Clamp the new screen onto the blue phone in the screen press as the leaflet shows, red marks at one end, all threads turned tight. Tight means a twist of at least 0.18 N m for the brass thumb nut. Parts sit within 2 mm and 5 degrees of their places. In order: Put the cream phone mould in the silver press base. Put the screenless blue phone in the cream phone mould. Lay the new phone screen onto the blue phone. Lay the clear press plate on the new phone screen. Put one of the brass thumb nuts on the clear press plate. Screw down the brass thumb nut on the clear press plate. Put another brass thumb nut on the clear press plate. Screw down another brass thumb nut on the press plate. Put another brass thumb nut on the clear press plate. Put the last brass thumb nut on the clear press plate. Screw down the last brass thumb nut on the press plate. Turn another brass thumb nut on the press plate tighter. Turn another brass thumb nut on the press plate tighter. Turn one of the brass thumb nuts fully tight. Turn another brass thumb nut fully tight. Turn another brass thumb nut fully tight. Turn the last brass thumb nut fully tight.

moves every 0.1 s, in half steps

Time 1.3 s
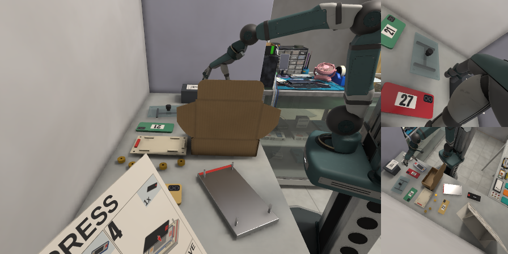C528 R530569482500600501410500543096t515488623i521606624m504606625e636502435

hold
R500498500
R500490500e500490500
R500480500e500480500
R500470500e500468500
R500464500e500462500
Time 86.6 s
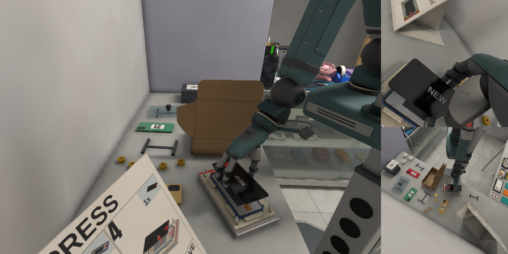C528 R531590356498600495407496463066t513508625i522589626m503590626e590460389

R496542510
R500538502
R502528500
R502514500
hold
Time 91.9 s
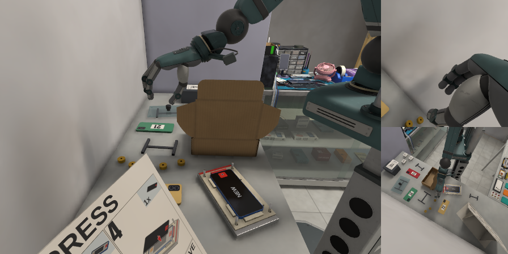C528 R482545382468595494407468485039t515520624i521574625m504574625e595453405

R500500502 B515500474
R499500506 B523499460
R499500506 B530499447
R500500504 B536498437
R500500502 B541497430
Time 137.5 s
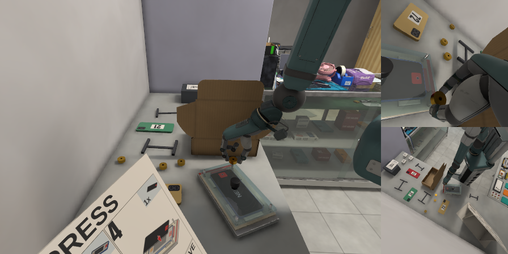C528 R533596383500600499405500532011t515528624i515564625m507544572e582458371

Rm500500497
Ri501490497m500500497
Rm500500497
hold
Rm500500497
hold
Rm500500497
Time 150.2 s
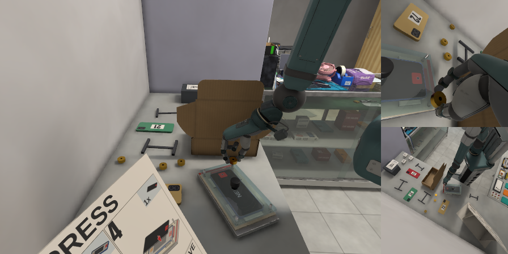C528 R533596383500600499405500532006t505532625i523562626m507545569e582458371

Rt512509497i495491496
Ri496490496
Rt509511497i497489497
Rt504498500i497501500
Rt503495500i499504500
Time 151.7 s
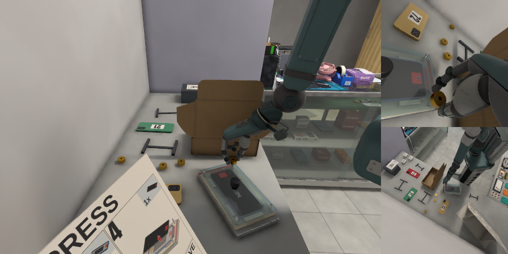C528 R533596383500600500405500532001t501535624i529559625m507545569e582458371

Rt510506499i495492497
Rt511506498i494492496
Rt511507497i493492496
Rt512507497i493492496
Rt511509497i493491497
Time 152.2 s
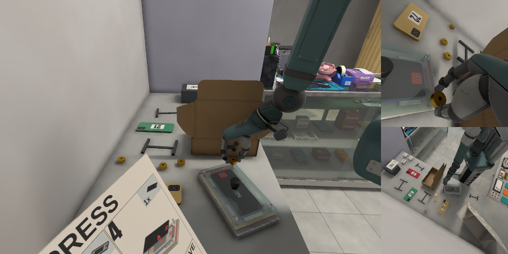C528 R533596383500600500405500532006t506531624i524561625m507545569e582458371

Rt510510497
Rt508511497i496490497
Rt503499500i497501500
Rt502496500i498503500
Rt501494500i500505500
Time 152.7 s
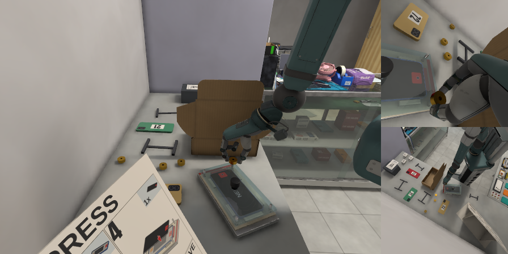C528 R533596383500600500405500532011t514528625i515565626m507545569e582458371

Rt498496500i502504500
Rt492499500i508501500
Rt486504500i513496500
Rt486507500i514493500
Rt491508499i508492499
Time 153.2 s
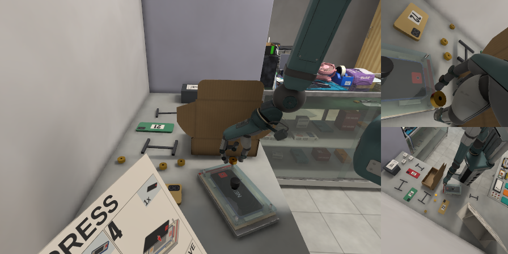C528 R533596383500600499405500532013t502527625i528565626m507545569e582458371

Rt500510499i501491498
Rt507512499i495489497
Rt509512499i493488497
Rt509506500i494492498
Ri495493498
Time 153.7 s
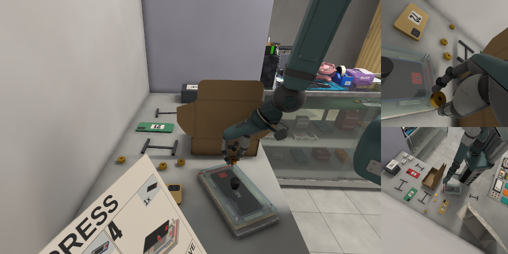C528 R533596383500600500405500532001t502536624i528558625m507545569e582458371

Rt510505499i495493497
Rt510506498i494493497
Rt511507497i493493496
Rt511508497i493492496
Rt511509497
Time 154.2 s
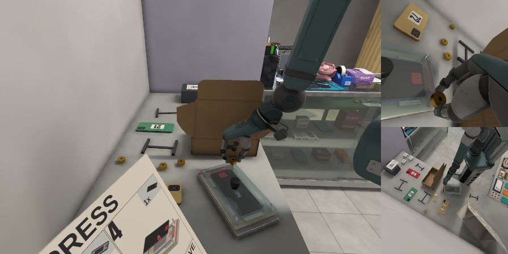C528 R533596383500600499405500532007t508531624i521562625m507545569e582458371

R502500501t510510497i496490497
hold
Rt503497500i498503500
Rt501494500i499505500
Rt499494500i500505500
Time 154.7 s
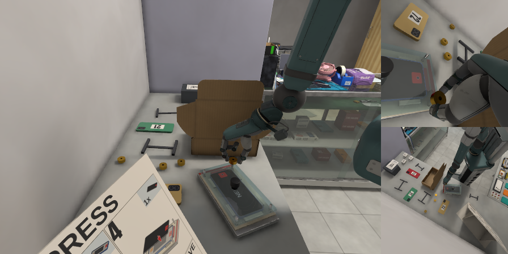C528 R533596383500600500405500532013t515527624i515566625m507545569e582458371

Rt494497500i505503500
Rt488502500i511498500
Rt485506500i514494500
Rt488508500i511492500
R500500500t496509499i504492499
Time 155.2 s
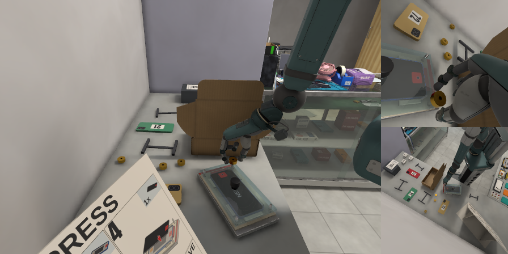C528 R533596383500600499405500532011t500528625i530564626m507545569e582458371

Rt505511499i497490498
Rt510512499i494488497
Rt510507500i494491498
hold
Rt509505499i495493497
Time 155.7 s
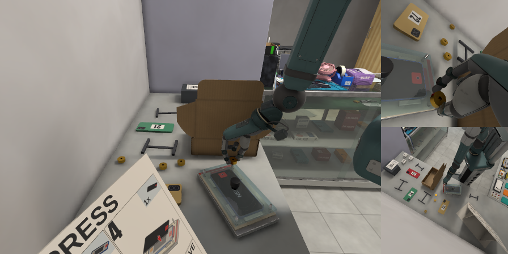C528 R533596383500600499405500532001t503535625i528558626m507545569e582458371

Rt510506498i495493496
Rt511506498i494493496
Rt512507497i494492496
Rt512508497i494491497
Rt511509497i495490497
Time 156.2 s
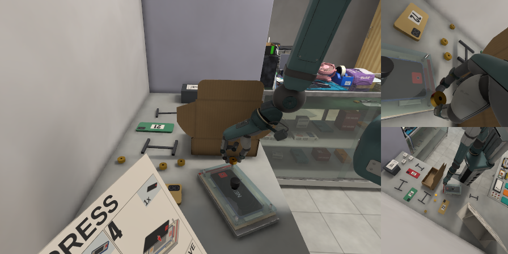C528 R533596383500600499405500532008t509531624i521563625m507545569e582458371

Ri496490497
Rt504498500i496501500
Rt502496500i498504500
Rt501495500i499505500
Rt497496500i503503500
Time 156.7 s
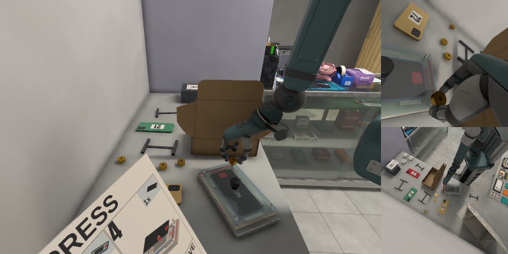C528 R533596383500600499405500532015t515526624i515567626m507545569e582458371

Rt491499500i509500500
Rt486504500i514496500
Rt486508500i514493500
Rt492509500i507492500
Rt501510499i499490498
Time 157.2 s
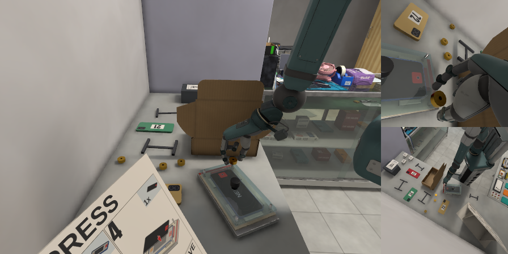C528 R533596383500600499405500532010t500529625i531564626m507545569e582458371

Rt508512499i493488497
Rt509511499i493489497
Rt509506500i495492498
Rt509505499i495492497
Rt511505499i495493497
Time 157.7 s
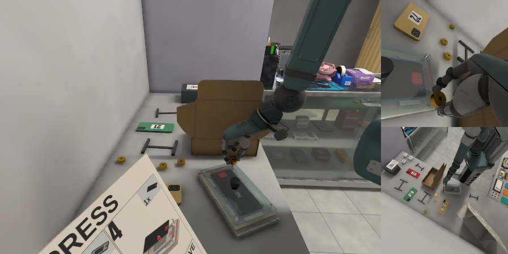C528 R533596383500600499405500532002t503535625i527559626m507545569e582458371

Rt511506498i494492496
Rt512507497i494492496
Rt512508497i494491496
Rt511509497i494490496
Rt510510497
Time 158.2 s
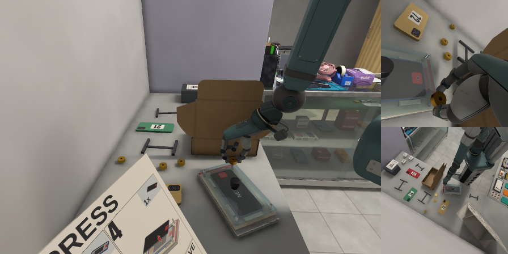C528 R533596383500600499405500532009t511530624i519563626m507545569e582458371

Ri497489497
Rt503497500i498503500
Rt501495500i499505500
Rt498495500i501505500
Rt493498500i507502500
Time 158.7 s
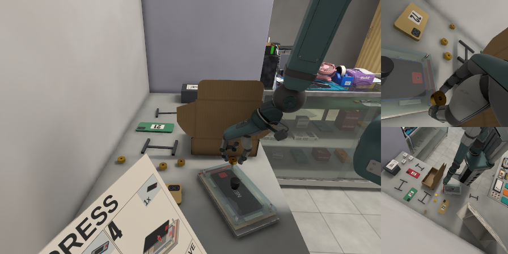C528 R533596383500600499405500532016t515525624i515568625m507545569e582458371

Rt487502500i512497500
Rt485506500i514493500
Rt490508500i510492500
Rt498510500i503491499
Rt506512499i496489497
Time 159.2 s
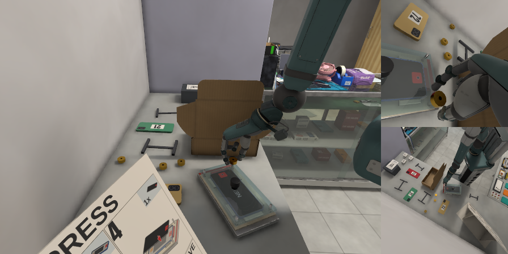C528 R533596383500600499405500532006t499532625i531560626m507545569e582458371

Rt509512499i493488497
Rt510506499i494491497
Ri494492497
Rt510506499
Rt510506498i494493496
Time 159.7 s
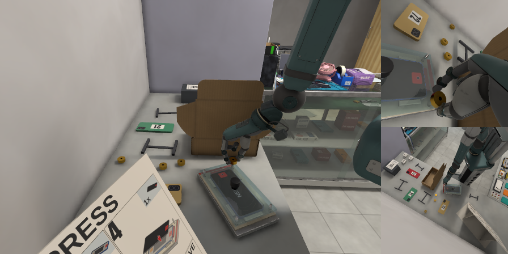C528 R533596383500600499405500532003t503534624i527559625m507545569e582458371

Rt511507498i493492497
Rt512508497i493492496
Rt512509497i494491496
Ri495490497
Rt509511497i497489497
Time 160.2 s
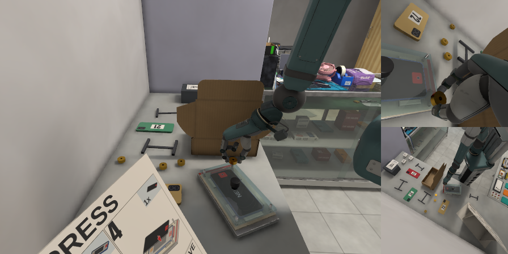C528 R533596383500600499405500532010t512529624i518564625m507545569e582458371

Rt503498500i497501500
Rt501495500i499504500
Rt499495500i500505500
Rt495497500i504503500
Rt489501500i510499500
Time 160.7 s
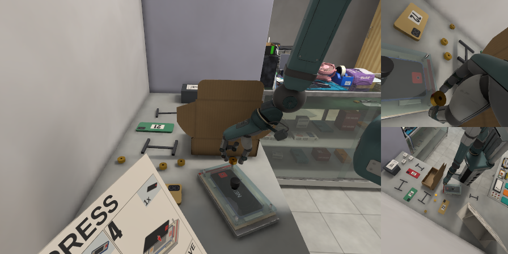C528 R533596383500600499405500532017t514525625i516569626m507545569e582458371

Rt485505500i514495500
Rt487507500i513493500
Rt495509499i506492499
Rt504511499i498490498
Rt509512499i493488497
